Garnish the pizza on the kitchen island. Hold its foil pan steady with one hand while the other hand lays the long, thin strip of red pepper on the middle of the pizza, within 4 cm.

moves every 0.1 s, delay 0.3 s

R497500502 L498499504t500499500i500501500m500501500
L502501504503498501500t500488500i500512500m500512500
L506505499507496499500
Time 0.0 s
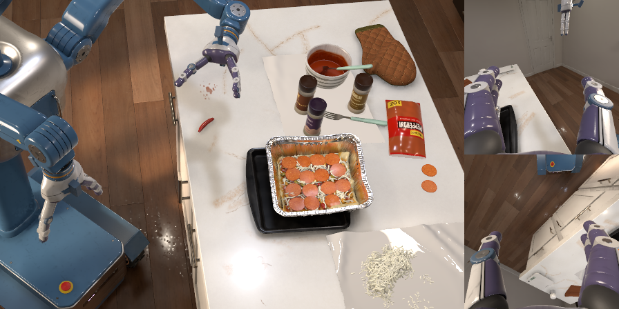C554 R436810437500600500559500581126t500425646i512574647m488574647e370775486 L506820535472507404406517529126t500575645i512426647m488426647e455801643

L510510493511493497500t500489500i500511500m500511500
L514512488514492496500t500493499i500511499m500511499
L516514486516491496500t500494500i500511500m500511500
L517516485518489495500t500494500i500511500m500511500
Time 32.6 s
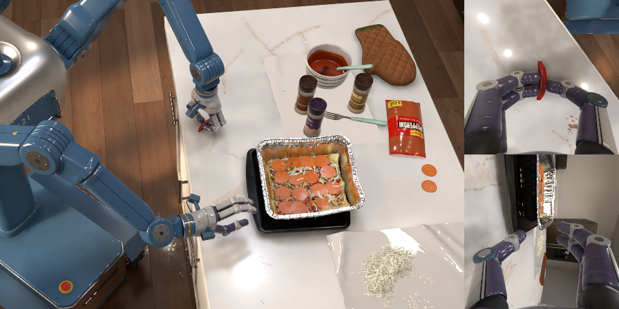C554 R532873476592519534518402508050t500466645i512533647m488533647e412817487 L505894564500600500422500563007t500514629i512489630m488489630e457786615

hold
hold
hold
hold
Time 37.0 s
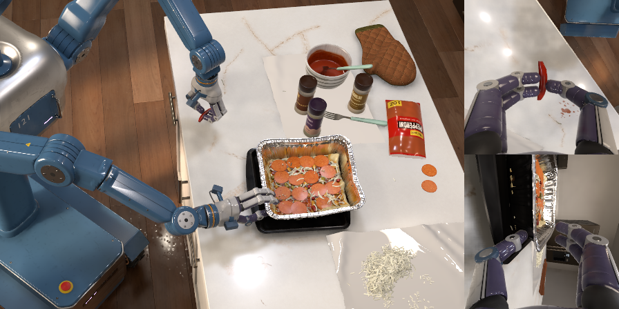C554 R546876485592519534518402508043t500469645i512529647m488529647e417832489 L505882564499600499419500558007t500514629i512490630m488490630e452783617

R491502505t500504500i500495500m500495500 L534480479487478496500
R491501505t500504500i500495500m500495500 L537480477487478496500
R491501505t500504500i500495500m500495500 L539482475487478495500
R491501505t500504500i500495500m500495500 L539484475488479495500
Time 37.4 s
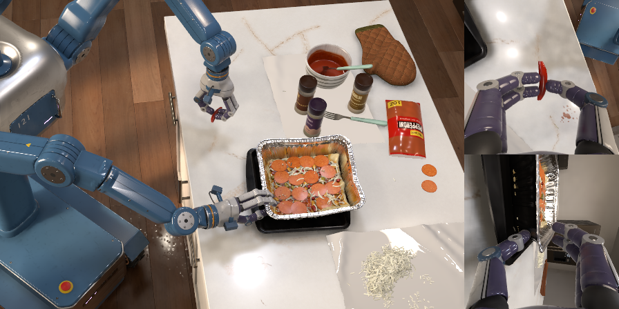C554 R546877485592520534518402507034t500473645i512524647m488524647e417833489 L512876559500599487408505539007t500514629i512490630m488490630e452783617

Rt500504500i500495500m500495500 L540486474489479495500
Rt500504500i500495500m500495500 L539489474490479495500
R490498505t500504500i500495500m500495500 L539492473490479495500
Rt500504500i500495500m500495500 L540494471490478495500
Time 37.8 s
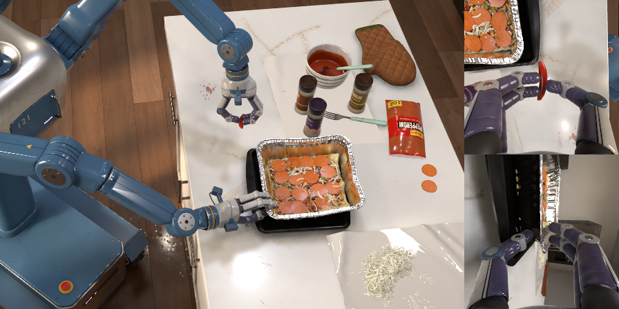C554 R546878485592520534519402507024t500478645i512519647m488519647e417834489 L530869547513595472401515506007t500514629i512490630m488490630e456784609

Rt500504500i500495500m500495500 L539498470490477496500
Rt500504500i500495500m500495500 L538502470490477497500
Rt500504501i500495500m500495500 L537507469490475497500
Rt500504501i500495500m500495500 L534511470490474498500
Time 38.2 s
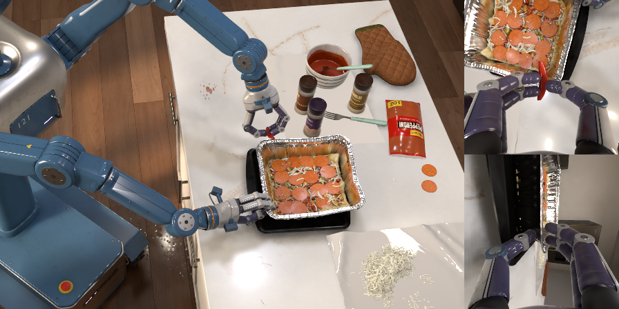C554 R546878485592520534519402507013t500483645i512513647m488513647e417834489 L550865532530589465407519469007t500514629i512490630m488490630e460787595

Rt500499500i500499499m500499499 L530515472489475498500
Rt500503498i500497498m500496498 L524518477489476498500
Rt500505497i500496497m500495497 L517519484491478499500
Ri500495498m500495498 L509520490492482501500
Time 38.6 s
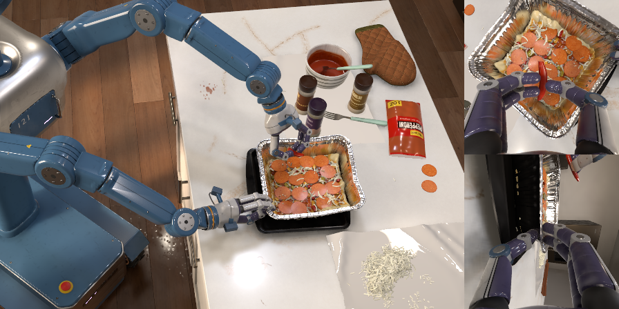C554 R546878485592520534519402507006t500486646i512509647m488509647e417833489 L565867520542584466422515439007t500514629i512490630m488490630e467797580

L503519496494485502500
Rm500495498 L499517500496488502500
L498513503498493501500
Ri500495498 L497508504
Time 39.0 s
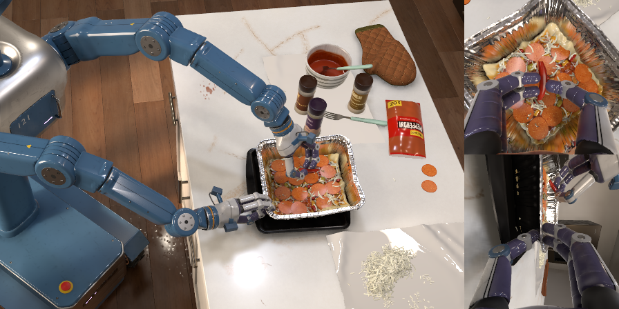C554 R546878485592520534519402507004t500488644i512509646m488509647e417833489 L574876511552580470447503416007t500514629i512490630m488490630e471808570

L496506504
L495505503
L495504503
L495503504
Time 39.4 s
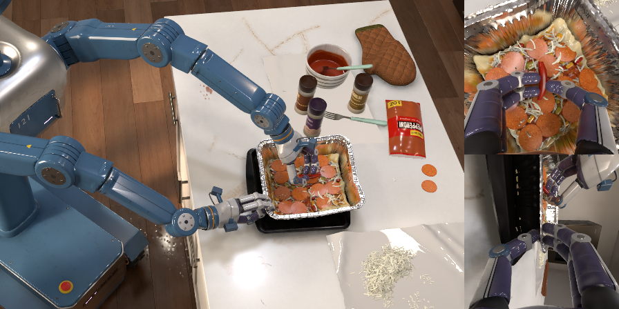C554 R546878485592520534519402507003t500488644i512509646m488509647e417834489 L575880511553580473454500411007t500514629i512490630m488490630e472811568

hold
hold
L494504504
hold
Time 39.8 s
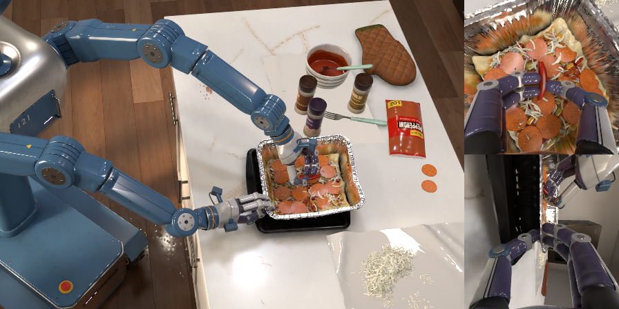C554 R546878485592520534519402507003t500488644i512509646m488509646e417834489 L575881511553580472454500411007t500514629i512490630m488490630e472812567

Lt500498499
Lt500499500i500501500m500501500
Lt500502500i500498500m500498500
Lt500504500i500496500m500496500
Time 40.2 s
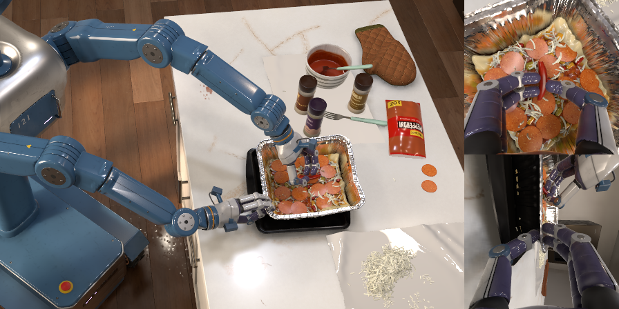C554 R546878485592520534519402507003t500488644i512509646m488509646e417834489 L575881511553580472454500411007t500514629i512490630m488490630e472812567

Lt500509501i500490500m500490500
Lt500506500
Lt500503500
hold
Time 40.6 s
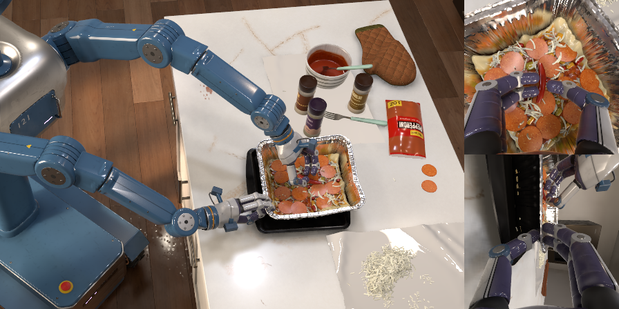C554 R546878485592520534519402507003t500488644i512509646m488509647e417834489 L575881511553580472454500411012t500517629i512488630m488488630e472812567

hold
hold
hold
hold
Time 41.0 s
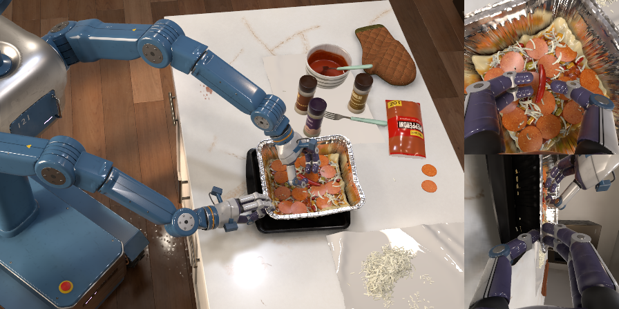C554 R546878485592520534519402507003t500488644i512509646m488509647e417834489 L575881511553580472454500411024t500521630i512480630m488480630e472812567

hold
hold
L493500504
L492496504500499500500
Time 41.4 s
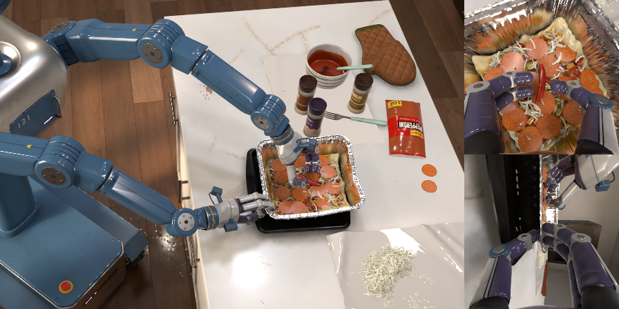C554 R546878485592520534519402507003t500488644i512509646m488509647e417834489 L575881511553580472454500411024t500521630i512480630m488480630e472812567

L490489505
L486481507
L482474510
L478468513
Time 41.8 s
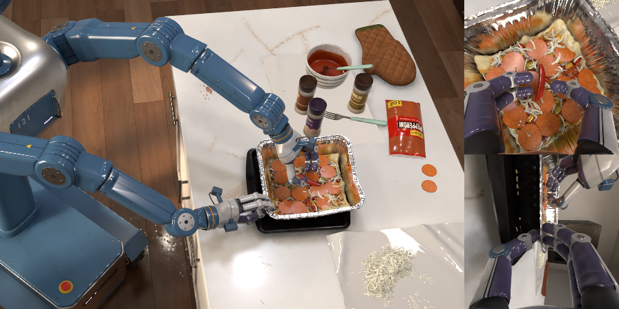C554 R546878485592520534519402507003t500488644i512509646m488509647e417833489 L575880511554580472454500411024t500521630i512480630m488480630e471811568

L474464514
L472465515
L471467516
L470471517
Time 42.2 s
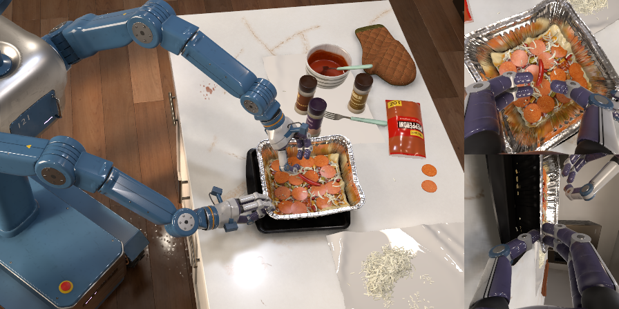C554 R546878485592520534519402507003t500488644i512509646m488509647e417834489 L567868514554580472454500411024t500521630i512480630m488480630e466799572

Rt500502500m500494498 L471474516
L474478514
L478483512
L481486511
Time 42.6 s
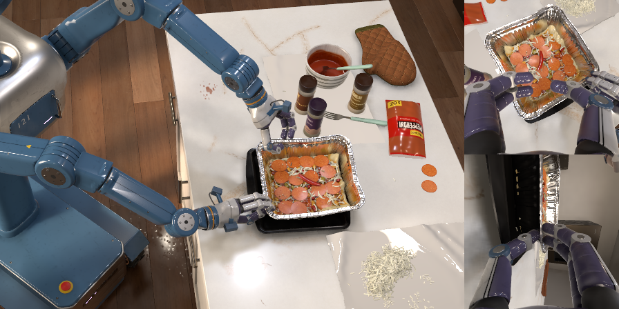C554 R546878485592520534519402507003t500488644i512509646m488509646e417834489 L555854520554580472454500411024t500521630i512480630m488480630e455785581

L485490509500500500500
L492495505
hold
hold
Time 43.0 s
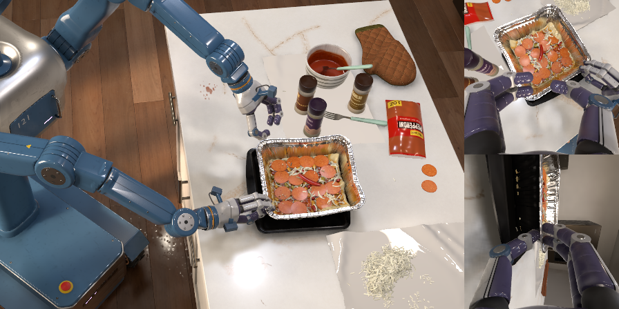C554 R546878485592520534519402507003t500488645i512508646m488508647e417834489 L547848524554580473454500411024t500521630i512480630m488480630e447778587

hold
hold
Li500499500m500499500
Rt500501500i500498499m500498499 Lt500512501i500487501m500487501
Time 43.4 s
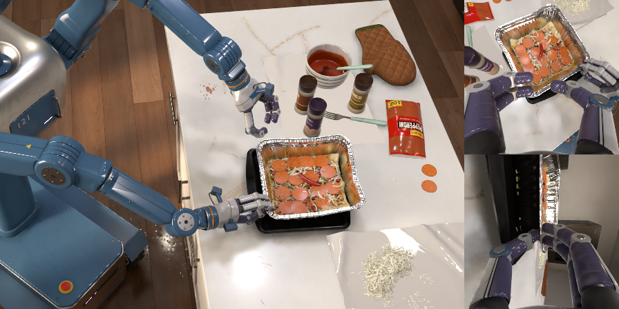C554 R546878485592520534519402507003t500488645i512508646m488508647e417833489 L546847525554580472454500411024t500521630i512480630m488480630e446777588

R491498505t500499500i500501500m500501500 L499499502t500516507i500475516m500475516
R492497505t500497500i500503500m500502500 Lt500522515i500477516m500477516
R492495506t500495500i500504500m500504500 Lt500517514
R491494505t500487500i500513500m500513500 Li500495503m500495503
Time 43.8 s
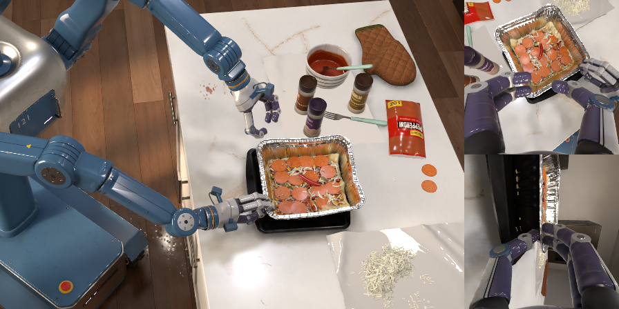C554 R546878485592520534519402507003t500488645i512508646m488508647e417833489 L546847525554580472454500411028t500523630i512478631m488478631e446777588

Rt500474500i500522500m500522500
Rt500474500m500520500
R491497505t500489500i500513500
Rt500499500
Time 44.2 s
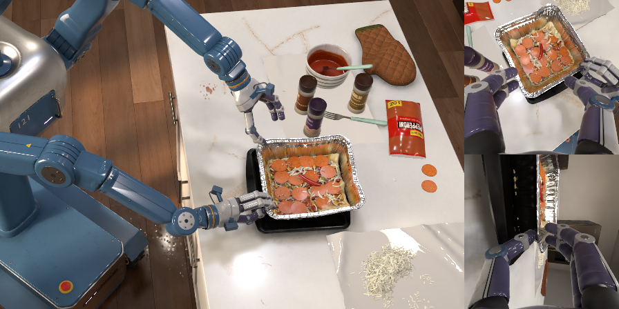C554 R546877485592520534519402507013t500483645i512513646m488513647e417833489 L546847525554580472454500411074t500546645i512455646m488455646e446777588

hold
Rt500502501
hold
Rt500501501
